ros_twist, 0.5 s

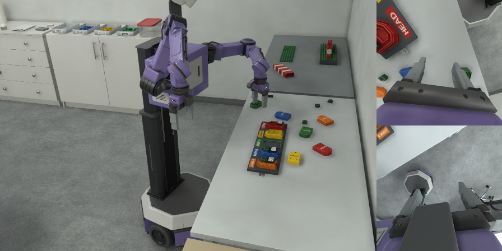R 372 -444 1069, 0 0 -100, 0 -100 0, 94. L 403 242 861, 1 0 -100, -90 43 -1, 66. Base. Camera 1151 -1522 1778, -50 72 -48, 83 55 -5

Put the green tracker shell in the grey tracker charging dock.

right_twist: {linear: {x: 0.000, y: 0.000, z: 0.000}, angular: {x: 0.00, y: 0.00, z: 0.00}}
right_gripper: {position: 0.094}
left_twist: {linear: {x: -0.099, y: 0.168, z: -0.057}, angular: {x: 0.00, y: 0.01, z: 0.31}}
left_gripper: {position: 0.066}
cmd_vel: {linear: {x: 0.000, y: 0.000}, angular: {z: 0.000}}
